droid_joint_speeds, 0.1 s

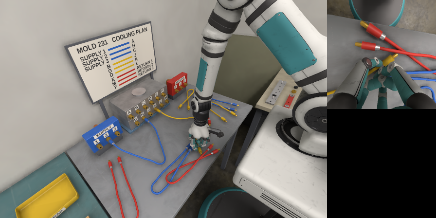R joints 1 40 133 27 13 -73, 379 19 18, -9 10 -99, 71 71 1, 12, tips 0 -10 145, -14 4 119, 13 16 149, -3 12 146, 20 7 91. Torso joints 774. Base. Camera 140 459 678, 57 -53 -63, -73 -68 -9

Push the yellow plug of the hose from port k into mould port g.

[0.00, 0.00, 0.00, 0.00, 0.00, 0.00, 0.81, 0.000, -0.018, -0.013, 0.000, 0.000, 0.000, 0.010, 0.019, -0.011, -0.019, -0.003, -0.017, 0.000, 0.000, 0.000, 0.000, 0.000, 0.000, 0.00]
